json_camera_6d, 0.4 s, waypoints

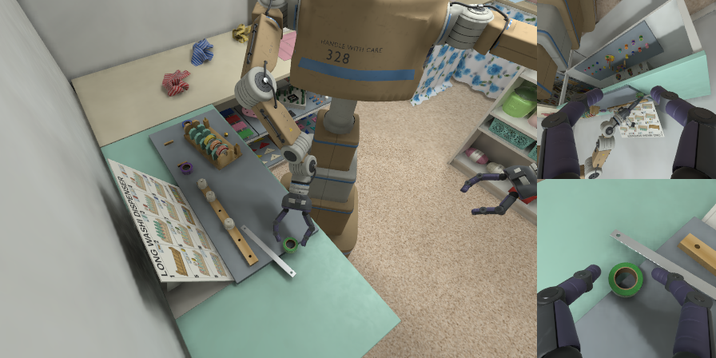R 71 189 881, -15 99 6, -98 -15 11, 61, tips 0 -39 146, 0 38 146. L 574 58 798, -65 45 61, -2 79 -61, 57, tips 0 37 146, 0 -36 146. Base. Camera 1675, 0 -61 -80
{"right": {"position": [0.071, 0.189, 0.881], "rotation": [-0.121, 0.040, -0.992, -0.982, -0.152, 0.114], "gripper": 0.061, "thumb": [0.000, -0.039, 0.146], "index": [0.000, 0.038, 0.146]}, "left": {"position": [0.574, 0.058, 0.798], "rotation": [0.764, 0.407, 0.501, -0.022, 0.793, -0.609], "gripper": 0.057, "thumb": [0.000, 0.037, 0.146], "index": [0.000, -0.036, 0.146]}, "base": [0.000, 0.000, 0.000]}

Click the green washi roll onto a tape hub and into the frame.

{"right": {"position": [0.071, 0.204, 0.902], "rotation": [-0.119, 0.039, -0.992, -0.983, -0.148, 0.112], "gripper": 0.051, "thumb": [0.000, -0.034, 0.146], "index": [0.000, 0.033, 0.146]}, "left": {"position": [0.574, 0.058, 0.798], "rotation": [0.764, 0.407, 0.501, -0.022, 0.792, -0.610], "gripper": 0.057, "thumb": [0.000, 0.037, 0.146], "index": [0.000, -0.036, 0.146]}, "base": [0.000, 0.000, 0.000]}
